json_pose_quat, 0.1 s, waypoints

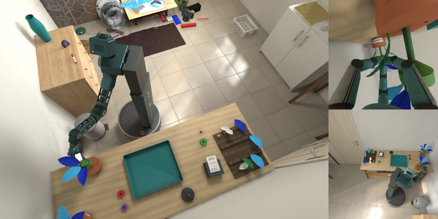R 194 695 148, -40 84 -37, -76 -8 65, 8, tips 0 -14 152, 10 6 151, -11 6 151. Base. Camera -456 724 1478, 8 -40 -92, -99 -17 -1
{"arm": {"position": [0.194, 0.695, 0.148], "rotation": [0.100, -0.482, 0.672, 0.554], "gripper": 0.008, "thumb": [0.000, -0.014, 0.152], "index": [0.010, 0.006, 0.151], "middle": [-0.011, 0.006, 0.151]}, "base": [0.000, 0.000, 0.000]}

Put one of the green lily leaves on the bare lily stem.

{"arm": {"rotation": [0.097, -0.484, 0.671, 0.553], "gripper": 0.027, "thumb": [0.000, -0.022, 0.151], "index": [0.019, 0.011, 0.152], "middle": [-0.019, 0.011, 0.151]}}
